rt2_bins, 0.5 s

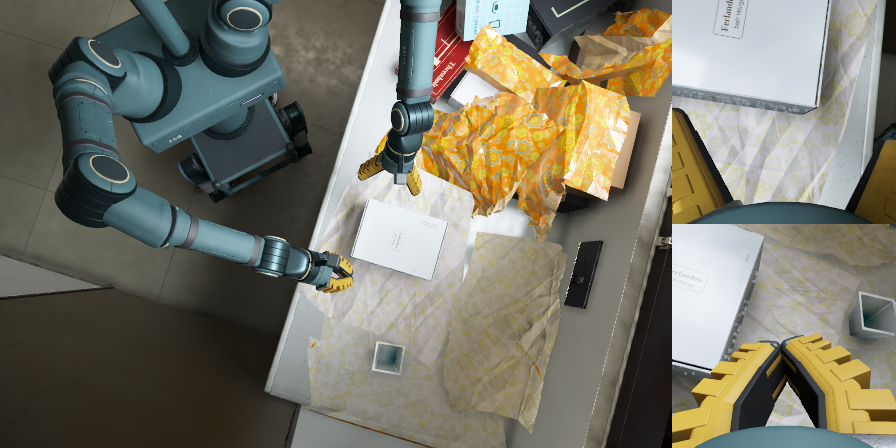R 675 93 967, 55 57 -60, 83 -43 36, 0. L 534 280 941, 41 -40 -82, -70 -72 0, 86. Camera 643 87 2060, -7 4 -100, 47 88 0

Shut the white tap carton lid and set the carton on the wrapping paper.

0 117 117 143 129 128 128 141 128 128 128 128 128 128 3
